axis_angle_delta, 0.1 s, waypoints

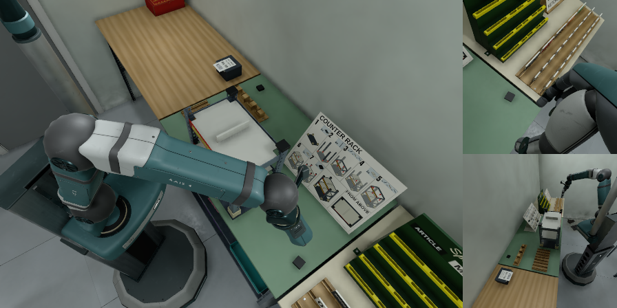R 562 172 1244, -27 37 -89, 84 -36 -41, 33, tips 15 13 124, 15 80 125, 6 44 74. Base. Camera 528 -88 1908, -24 49 -84, 90 44 0

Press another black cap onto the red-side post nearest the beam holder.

position: 3.4 0.9 -11.1; rotation: 0.25 -0.97 0.00 5.1; gripper: 3.4; thumb: -0.1 0.0 0.0; index: 0.0 0.0 0.0; middle: 0.0 0.0 0.0
base: 0.0 0.0 0.0
